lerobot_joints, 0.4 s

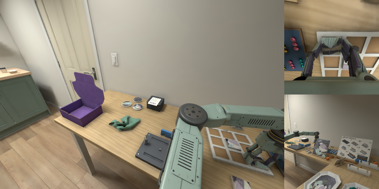R joints -9 102 91 80 78 92 101, 730 -308 30, 0 1 -100, -14 99 1, 62. Torso joints 618. Base. Camera 237 42 526, 78 41 -47, 46 -89 0
{"j1.pos": -8.8, "j2.pos": 102.1, "j3.pos": 91.1, "j4.pos": 79.6, "j5.pos": 78.0, "j6.pos": 91.5, "j7.pos": 101.2, "grip.pos": 52, "t1.pos": 618.4, "forward.pos": 0.0, "left.pos": 0.0, "turn_left.pos": 0.0}

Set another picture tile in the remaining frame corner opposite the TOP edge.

{"j1.pos": -8.6, "j2.pos": 103.1, "j3.pos": 90.4, "j4.pos": 79.0, "j5.pos": 77.3, "j6.pos": 92.6, "j7.pos": 101.4, "grip.pos": 55, "t1.pos": 618.5, "forward.pos": 0.0, "left.pos": -0.2, "turn_left.pos": 0.0}
